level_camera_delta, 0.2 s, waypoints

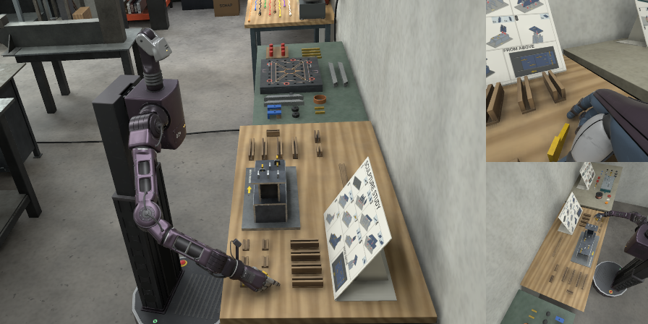R -3 1235 1140, 49 71 51, 71 1 -70, 45, tips 12 -1 105, 13 79 105, 5 36 61, -8 35 53, -18 33 49. Base. Camera 1246, -4 56 83, 100 7 0

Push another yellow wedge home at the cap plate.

R500494500500500500499i500500500m500500500r500499502l500500501 B500500500
